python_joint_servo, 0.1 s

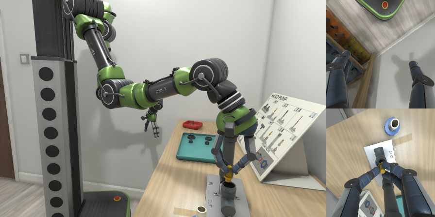R joints 44 27 82 8 -70 168, 530 -634 882, 0 0 -100, -85 52 0, 3, tips 0 -9 146, 12 11 147, -12 10 146. L joints -5 -6 93 -34 -109 -60, 379 251 688, 0 0 -100, -50 87 0, 126, tips 0 75 145, 12 -74 147, -12 -74 147. Torso joints 604. Camera 306 -1045 1103, 12 98 -18, 99 -11 3
right.servo_j([0.770, 0.472, 1.435, 0.148, -1.223, 2.923])
right.gripper.move(0.003)
right.move_thumb(0.000, -0.009, 0.146)
right.move_index(0.012, 0.011, 0.147)
right.move_middle(-0.012, 0.010, 0.146)
left.servo_j([-0.089, -0.113, 1.625, -0.590, -1.901, -1.045])
left.gripper.move(0.126)
left.move_thumb(0.000, 0.075, 0.145)
left.move_index(0.012, -0.074, 0.147)
left.move_middle(-0.012, -0.074, 0.147)
torso.move(0.604)

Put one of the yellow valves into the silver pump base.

right.servo_j([0.769, 0.470, 1.434, 0.146, -1.219, 2.924])
right.gripper.move(0.001)
right.move_thumb(0.000, -0.009, 0.145)
right.move_index(0.012, 0.009, 0.146)
right.move_middle(-0.012, 0.011, 0.146)
